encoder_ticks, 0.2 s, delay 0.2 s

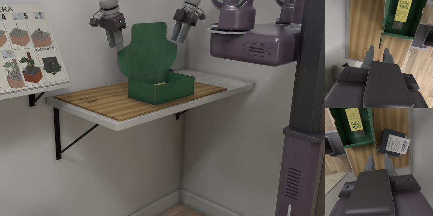R joints 7 39 26 69 29 45 -119, 568 -178 222, 14 33 -94, 99 0 14, 31. L joints 7 59 -19 97 31 41 -122, 564 178 224, 14 -33 -94, -99 -1 -14, 29. Torso joints 857. Base. Camera -562 1142 434, 65 -70 -29, -73 -68 3
2133,2489,2338,2833,2379,2558,690,31,2133,2723,1836,3149,2404,2517,661,29,857,0,0,2048

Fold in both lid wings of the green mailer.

2133,2502,2337,2824,2381,2564,685,25,2130,2728,1838,3148,2407,2511,659,23,857,0,0,2048
